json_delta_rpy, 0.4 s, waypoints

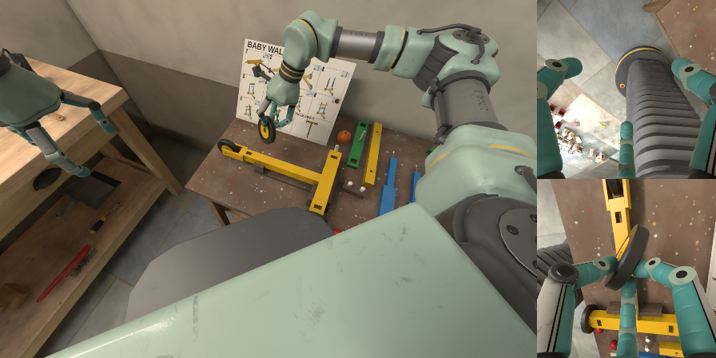R 523 -204 205, 5 31 -95, 13 -95 -30, 14, tips 0 -19 146, 10 9 144, -10 9 144. L 455 219 349, 0 0 -100, 60 -80 0, 104, tips 0 61 147, 52 -30 147, -52 -30 147. Base. Camera 90 -25 649, 48 -19 -86, -37 -93 0

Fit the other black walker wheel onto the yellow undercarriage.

{"right": {"position": {"x": -0.4, "y": -167.2, "z": -34.3}, "rotation": {"roll": -11.9, "pitch": -2.6, "yaw": 24.7}, "grip": 0.00, "thumb": {"thumb_x": 0.0, "thumb_y": 8.8, "thumb_z": -3.9}, "index": {"index_x": -3.8, "index_y": -5.4, "index_z": -2.7}, "middle": {"middle_x": 2.9, "middle_y": -4.9, "middle_z": -2.0}}, "left": {"position": {"x": -0.1, "y": -0.3, "z": 0.1}, "rotation": {"roll": 0.0, "pitch": 0.1, "yaw": 0.1}, "index": {"index_x": 0.2, "index_y": -0.2, "index_z": 0.0}, "middle": {"middle_x": -0.3, "middle_y": -0.2, "middle_z": 0.0}}}
